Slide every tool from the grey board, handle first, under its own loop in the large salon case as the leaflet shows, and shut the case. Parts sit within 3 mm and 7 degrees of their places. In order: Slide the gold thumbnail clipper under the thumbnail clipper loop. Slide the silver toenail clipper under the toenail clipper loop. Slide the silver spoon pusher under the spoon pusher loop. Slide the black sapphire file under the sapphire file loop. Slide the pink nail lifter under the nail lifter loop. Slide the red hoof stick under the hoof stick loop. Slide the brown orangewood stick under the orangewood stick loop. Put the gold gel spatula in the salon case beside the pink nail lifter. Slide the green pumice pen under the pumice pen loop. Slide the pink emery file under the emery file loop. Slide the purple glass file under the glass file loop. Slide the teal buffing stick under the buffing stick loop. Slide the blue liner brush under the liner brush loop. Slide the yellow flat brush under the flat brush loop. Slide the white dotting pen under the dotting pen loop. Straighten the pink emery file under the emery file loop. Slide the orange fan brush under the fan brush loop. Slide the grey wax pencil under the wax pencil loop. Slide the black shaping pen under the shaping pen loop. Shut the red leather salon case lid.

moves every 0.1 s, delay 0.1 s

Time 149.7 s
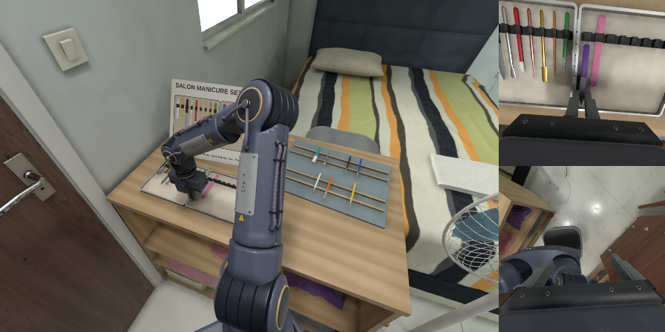C545 R587585197500600500539500408110e515537168 L451659375501600505593501464010e506554344 E567544

L502500503
L503500505500500500500
L504499508
L505499511
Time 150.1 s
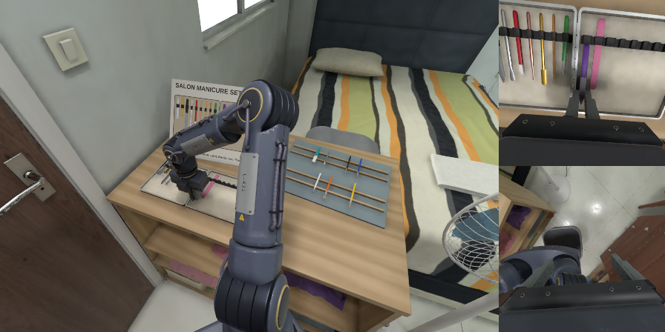C545 R587585197500600500539500408110e515537168 L452659377502600505593501464010e507554344 E567544

L505499513
L506499515
L506499514
L505499511
